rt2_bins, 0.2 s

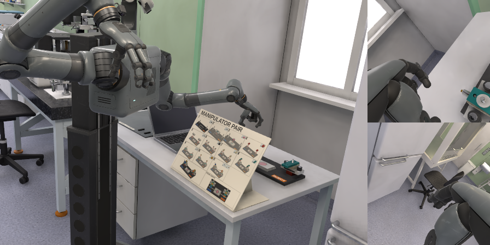R 338 -448 531, 0 1 -100, 98 -19 0, 96, tips 17 -13 122, 29 106 123, 6 107 125, -18 107 121. L 431 558 141, -1 0 -100, -78 -63 0, 34, tips 17 -12 113, 27 -81 115, 6 -44 75, -13 -40 66. Base. Camera 819 -1221 715, -37 88 -31, 91 41 7

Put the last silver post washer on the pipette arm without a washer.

0 128 128 128 128 128 128 0 128 128 128 128 128 128 128 128 128 128 128 128 111 166 140 128 128 122 158 128 128 128 128 128 128 128 128 128 128 128 128 128 128 128
